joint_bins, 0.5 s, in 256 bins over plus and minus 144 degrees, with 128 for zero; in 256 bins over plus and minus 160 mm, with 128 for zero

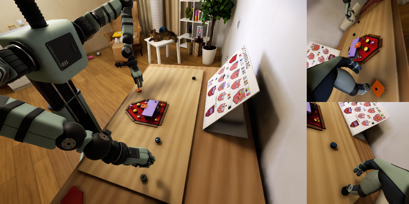R joints 112 43 28 89 8 -5 -68, 571 -273 85, -1 1 -100, 88 48 0, 33, tips 12 16 105, 20 62 105, 6 63 106, -8 34 55. L joints 124 55 12 139 2 28 -85, 349 190 83, -1 0 -100, -76 65 1, 38, tips 12 -14 104, 20 -65 105, 6 -65 106, -8 -34 56. Torso joints 774. Base. Camera 743 -468 590, -31 68 -66, 94 32 -11

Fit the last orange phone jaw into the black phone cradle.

125 128 127 123 125 125 126 106 128 128 128 128 128 128 128 128 128 128 128 128 126 133 125 128 125 131 124 123 128 128 128 128 128 128 128 128 128 128 128 128 128 128 128 128
